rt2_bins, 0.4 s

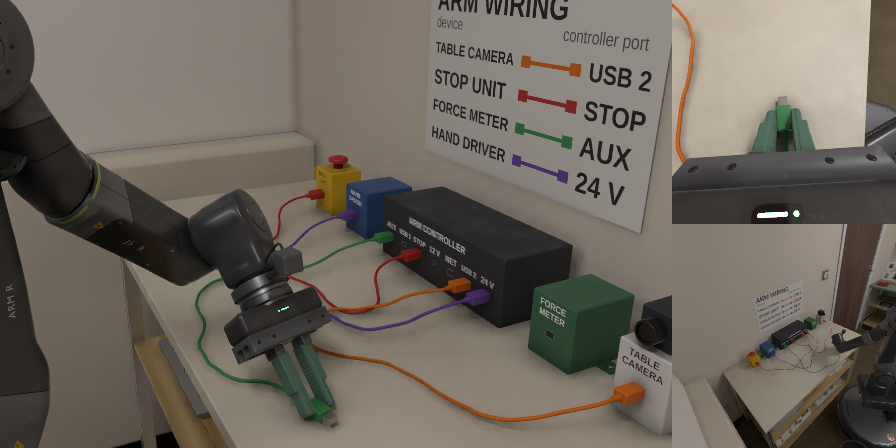R 321 -229 16, -27 -61 -75, -91 41 0, 17. Base. Camera -271 -520 473, 86 38 -35, 41 -91 0

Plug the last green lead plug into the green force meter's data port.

0 133 124 134 128 128 139 255 128 128 128
